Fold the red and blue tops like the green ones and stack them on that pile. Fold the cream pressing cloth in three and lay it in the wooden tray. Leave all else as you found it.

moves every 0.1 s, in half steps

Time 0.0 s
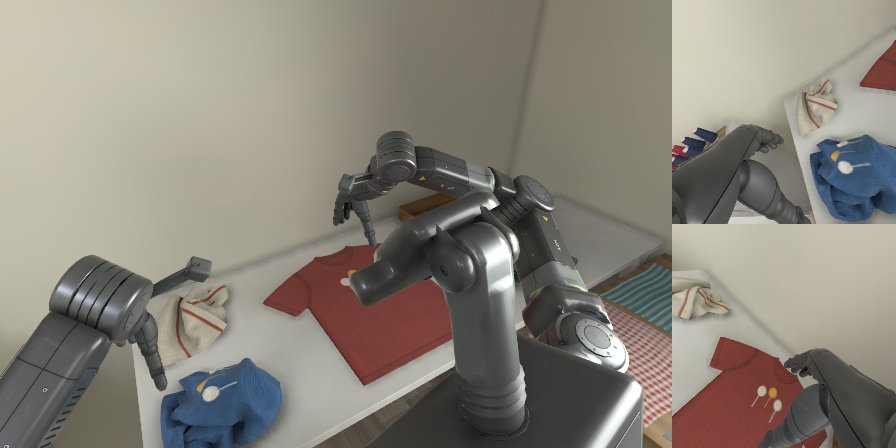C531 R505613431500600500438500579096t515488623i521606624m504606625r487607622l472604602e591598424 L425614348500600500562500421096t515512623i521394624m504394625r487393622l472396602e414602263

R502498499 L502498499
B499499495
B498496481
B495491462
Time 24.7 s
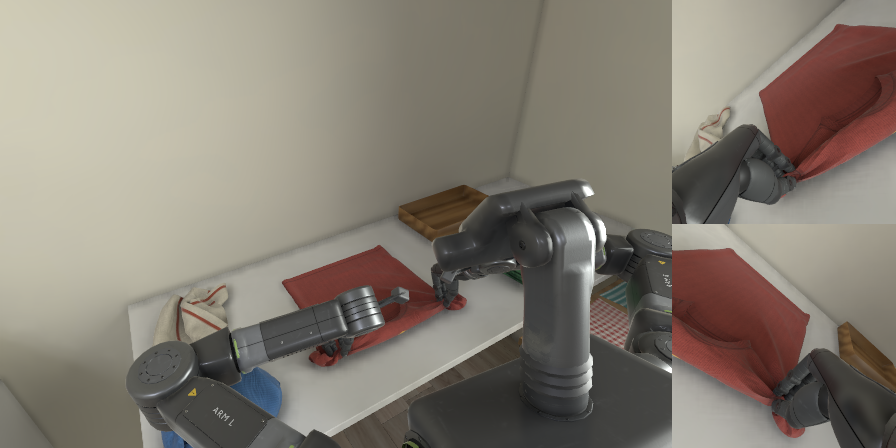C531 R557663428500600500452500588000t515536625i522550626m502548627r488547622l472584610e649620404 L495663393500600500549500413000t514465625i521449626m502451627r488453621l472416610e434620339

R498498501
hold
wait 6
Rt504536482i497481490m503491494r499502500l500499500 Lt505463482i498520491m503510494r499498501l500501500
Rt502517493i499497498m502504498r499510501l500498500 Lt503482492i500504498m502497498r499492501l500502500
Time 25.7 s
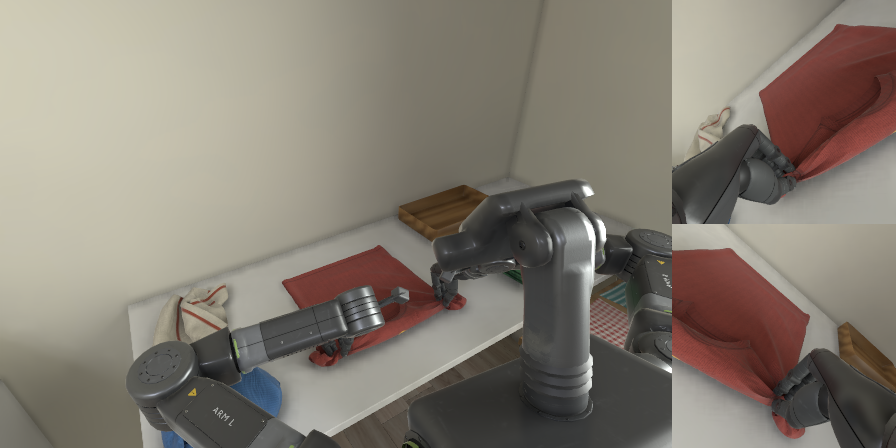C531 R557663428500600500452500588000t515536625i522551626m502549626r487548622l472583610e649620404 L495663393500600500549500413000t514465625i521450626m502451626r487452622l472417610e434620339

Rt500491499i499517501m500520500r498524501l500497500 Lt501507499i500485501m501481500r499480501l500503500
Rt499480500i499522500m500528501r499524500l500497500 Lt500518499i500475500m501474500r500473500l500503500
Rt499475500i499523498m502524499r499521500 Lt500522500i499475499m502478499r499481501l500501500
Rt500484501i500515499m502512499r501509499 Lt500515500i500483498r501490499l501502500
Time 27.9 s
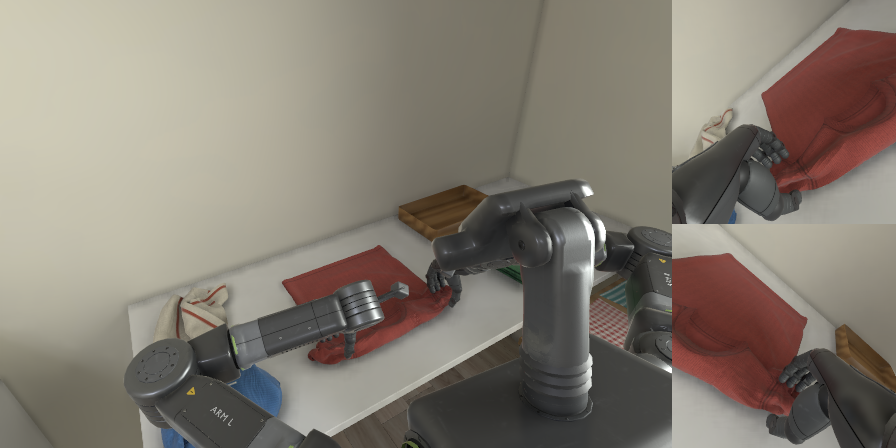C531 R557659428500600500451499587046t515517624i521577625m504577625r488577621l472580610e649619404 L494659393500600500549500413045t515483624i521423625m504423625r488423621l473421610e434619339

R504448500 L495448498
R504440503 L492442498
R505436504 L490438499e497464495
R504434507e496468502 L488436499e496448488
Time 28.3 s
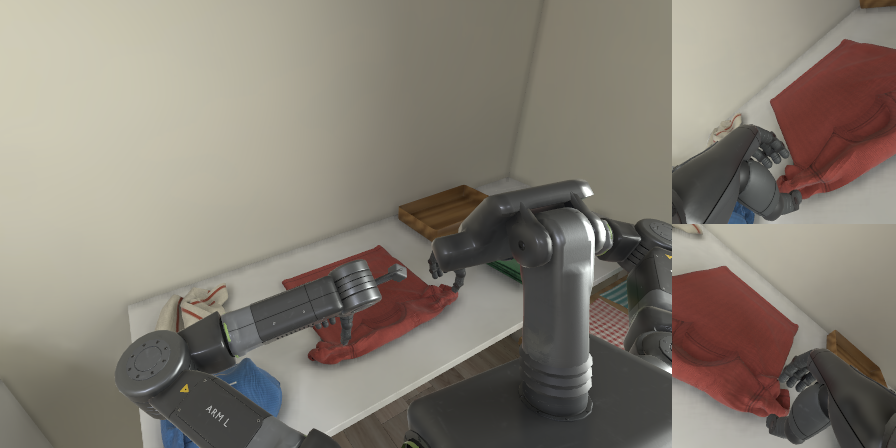C531 R558648429499600500451499587046t515517624i521577625m504577625r488577621l472580610e649615404 L493648393500600500549500413045t515483624i521423625m504423625r488423621l473421610e434613338

R505436509 L488436499e496442484
R506440511 L488440499e499452485
R505448509 L488448499
R505458509 L488456499
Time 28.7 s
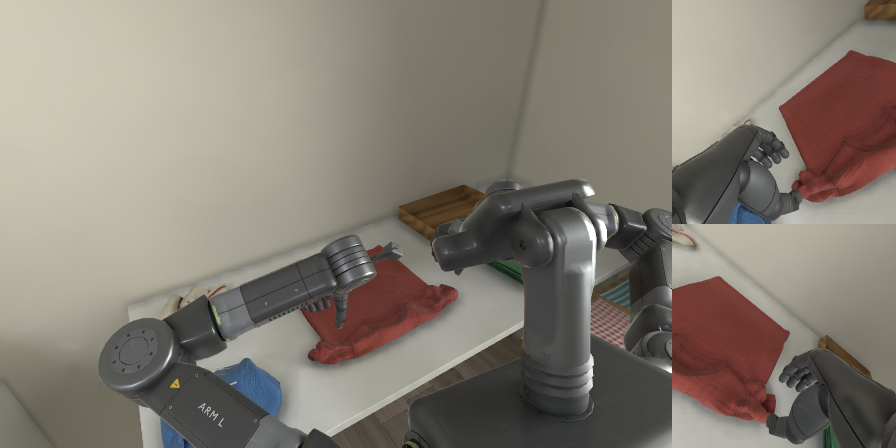C531 R559637431499600500451499587046t515517624i521577625m504577625r488577621l472580610e648609404 L491638393500600500549500413045t515483624i521423625m504423625r488423621l473421610e433604336

R504468507 L491468500
R502482504 L495482498
hold
hold
hold
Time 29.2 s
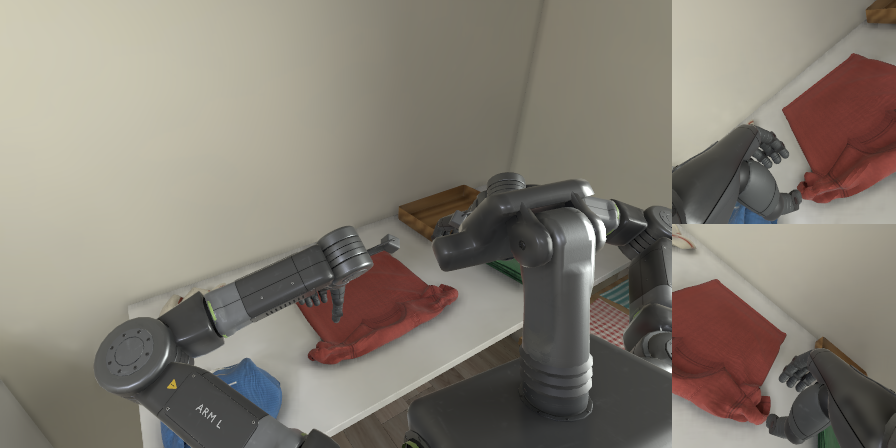C531 R559635432500600500451499587046t515517624i521577625m504577625r488577621l472580610e648608404 L490635393500600500549500413045t515483624i521423625m504423625r488423621l473421610e433602335

R501492497 L501492497
R502474495e494500501 L503476496e507512508
R502454495e489490497 L503454496503500501500e513514511
R502440495503500501500e487478493 L502442495e518510508
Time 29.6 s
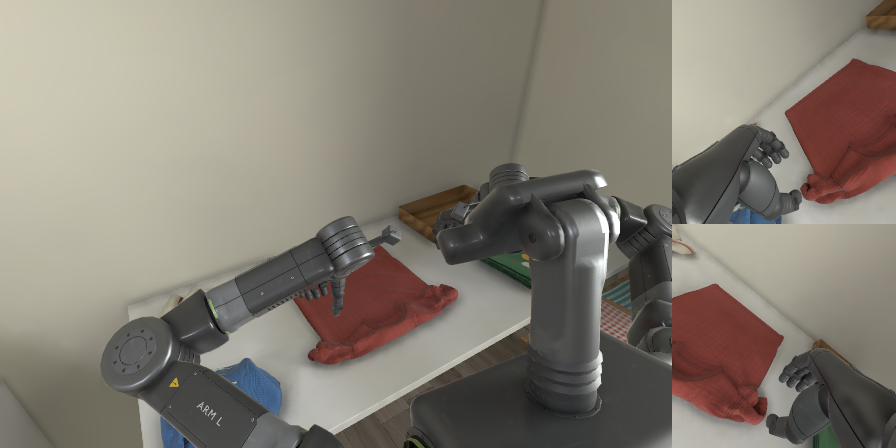C531 R560628432499600501451499587046t515517624i521577625m504577625r488577621l472580610e647607404 L490628393500600501549501413045t515483624i521423625m504423625r488423621l473421610e434603336

R500440496e488470491 L500442496e522504506
R499446498500500500500e488468491 L499448498e523504505
R499460503e490470490 L499460503e524506503
R500482504497500499500e496478488 L499480503497500499500e521514500
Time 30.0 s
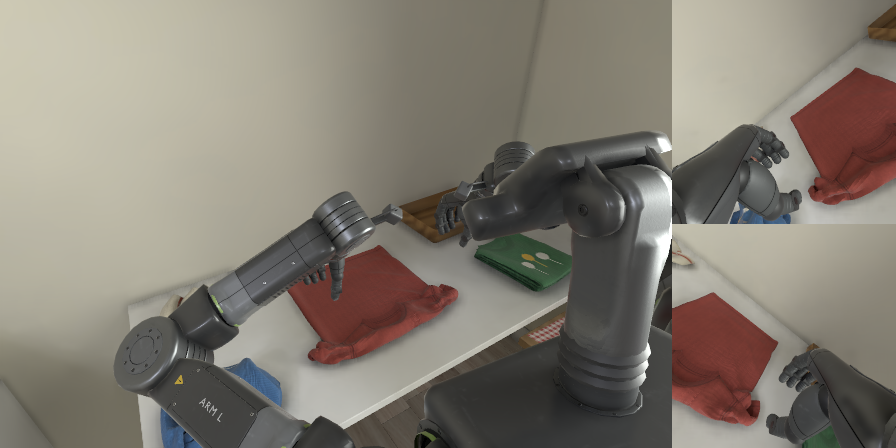C531 R560619432499600501451499587046t515517624i521577625m504577625r488577621l472580610e645601402 L490619393500600501549501413045t515483624i521423625m504423625r488423621l473421610e438604337

R498498501e496492493 L499496503e514522501
Re497502499 Le508518502
L499502498
hold
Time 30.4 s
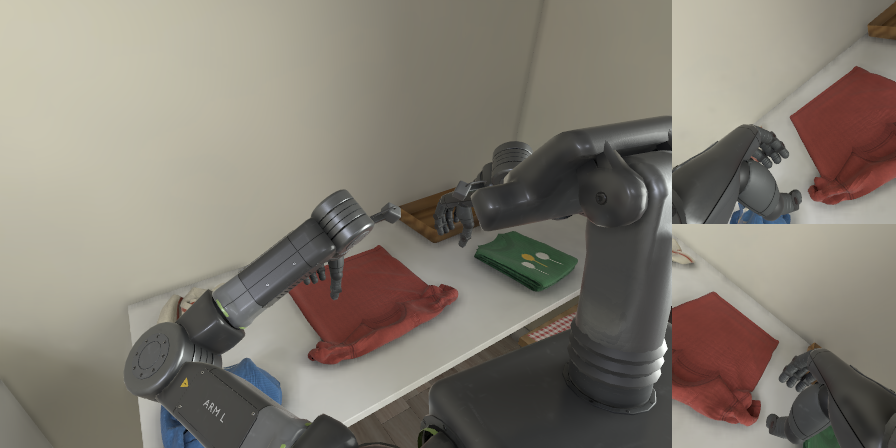C531 R559620432500600500451500587046t515517624i521577625m504577625r488577621l472580610e645600401 L490620393500600500549500413045t515483624i521423625m504423625r488423621l473421610e440607337

hold
R490506494500496500500t500502500i500498500m500497500r500498500 L508506502500504500500t500498500i500501500m500502500r500502500e499492498
R480520493500494500500t500505500i500495500m500495500r500495500l500497500 L517520511500508500500t500495500i500504500m500504500r500505500l500503500e496486497
R472532490500490500500t500503500i500498500m500499500l500495500 L524532514500510500500m500504500e497484499
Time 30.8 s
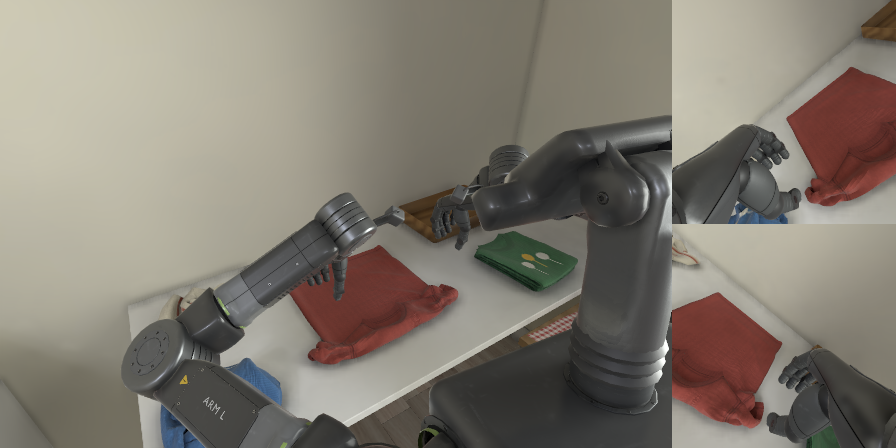C531 R557622431500600500448500586040t515519624i521573625m504574625r488574621l472578610e644601401 L492623395500600500546500411040t515480624i521426625m504426625r488426621l473422610e440605337

R470536491502490499500t501515497i500493499m500497499l500495500 L525536516500510500500t500497500i500501500m500500501l500504500e498486501
R468540488500488500500t500502500i500499500m500499500l501499500 L527538517500512500500t501487497i500506499m500503499e501490502
R467546486500486500500t501512498i500493499m500495499l501499500 L528544519502514499500t500498500i500501500m500501500e501494502
R468552488500484500500t499495501i500502500m500499500 L528552519503516501500t501488498i500507499m500505499e504508503
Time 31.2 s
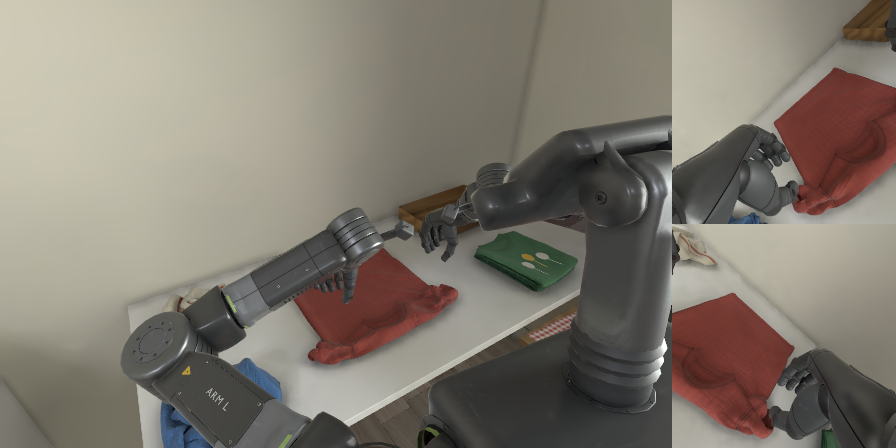C531 R552630430500600500442500582030t516526624i521570625m504572625r488572621l473576610e641605403 L497630398500600500540500408028t516472623i521430625m504428625r488428621l473425610e440603337

R468558488500482500500 L527560517500518500500t499506502i500499501m500500501
R470560491501482502500t499493501 L525562516500518500500
R475566491501482502500i500501501 L521566514500518500500t499508501
R483566493500482500500 L515566508502518499500
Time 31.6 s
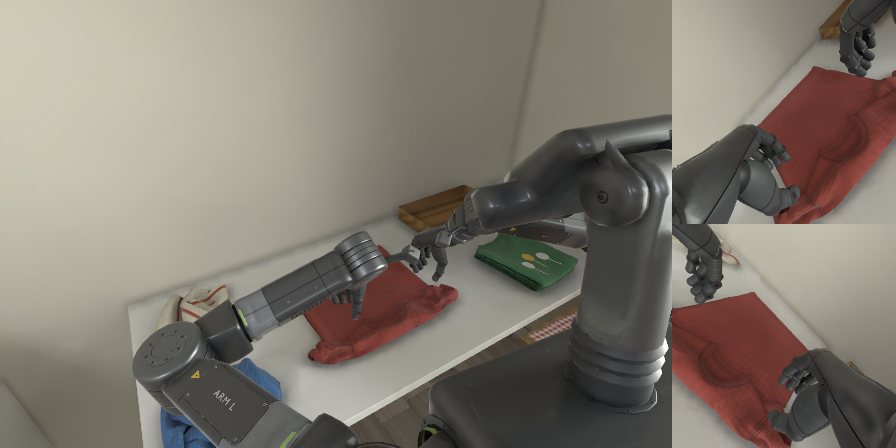C531 R545644428500600500432500573035t515522624i521572625m504572625r488572621l473575610e640611402 L502644402500600499527499404034t515478624i521429625m504428626r488428621l473425610e441609338

R487562493502484499500 L511564503502518499500i500499500e498546488
R494560494500488500500 L504560500502512499500e497544486
R498556496 L502556499500506500500
R502550499 L500550500
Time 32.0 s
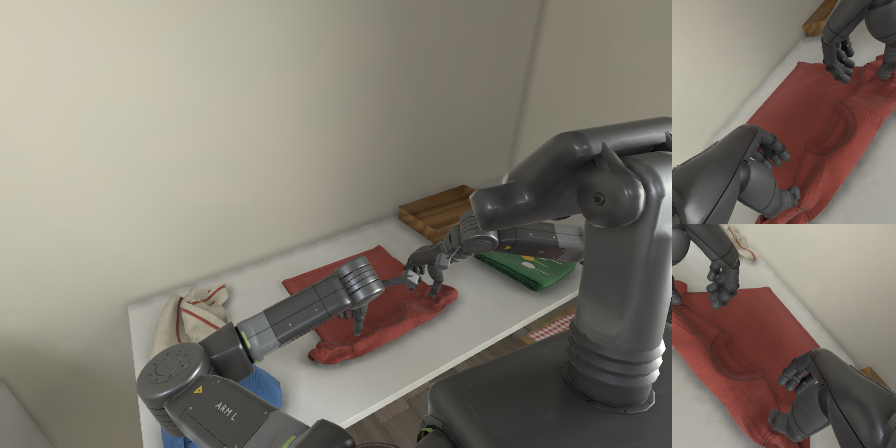C531 R544656427500600500427500568035t515522624i521572626m504572625r488572621l473575610e640617401 L503656402500600500520500402035t515478624i521428625m504428626r488428621l473425610e441617336

R502546499 L499546498
R501540497 L499540498
R499534498 L499534498
R499520498 L499522498
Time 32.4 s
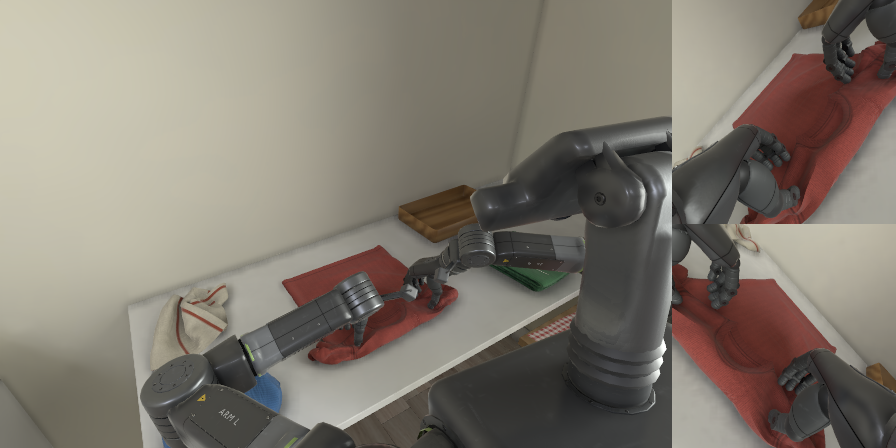C531 R544664427500600500427500568035t515522624i521572626m504572625r488572621l473575610e641620400 L503664402500600500520500402035t515478624i521428625m504428626r488428621l473425610e441622334

R500508500
hold
R501498497
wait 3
Rt500505500i500494499m500496500r500495500l500497500 Lt500495500i500505500m500506500r500504500l500503500
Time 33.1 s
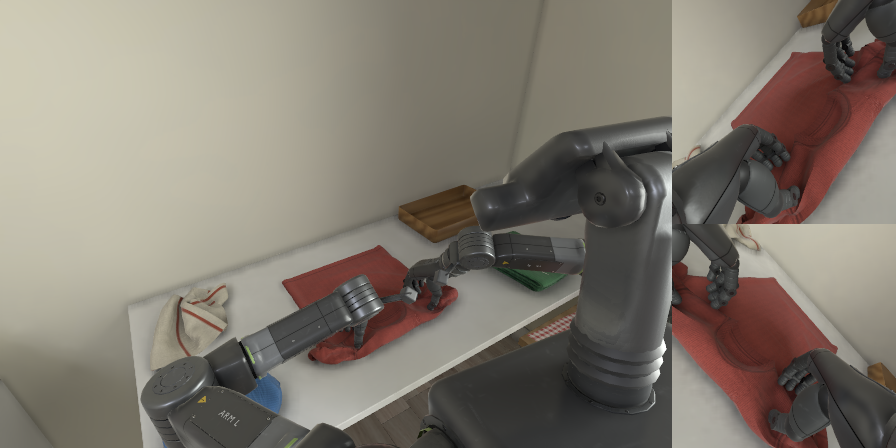C531 R544664427500600500427500568035t515522624i521572626m504572625r488572621l473575610e641621400 L503664402500600500520500402035t515478624i521428625m504428626r488428621l473425610e442622334

hold
Ri500494500m500496500r500495500l500497500 Li500505500m500506500r500505500l500503500
Rt500504500i500496500m500496500r500495500l500496500 Lt500496500i500506500m500506500r500504500l500504500
Rt500504500i500496500m500496500r500495500 Li500505500m500506500r500504500l500505500
